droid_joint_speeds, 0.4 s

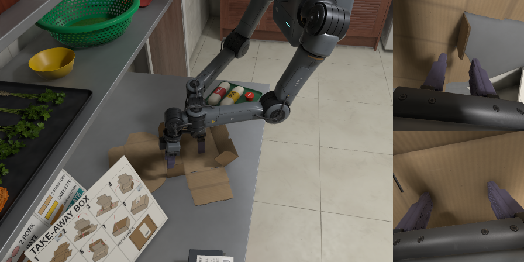R joints 28 -8 -43 50 -45 -71 81, 441 62 15, 1 0 -100, -8 100 0, 94. L joints 19 0 -3 75 1 -84 5, 580 230 100, 18 1 -98, -5 100 0, 40. Torso joints 629. Base. Camera 577 1242 1155, -8 -74 -67, -99 15 -5

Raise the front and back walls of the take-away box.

[0.00, 0.00, 0.00, 0.00, 0.00, 0.00, 0.00, 0.00, 0.03, 0.00, 0.00, -0.31, 0.00, 0.26, 0.00, 0.68, 0.000, 0.000, 0.000, 0.000]
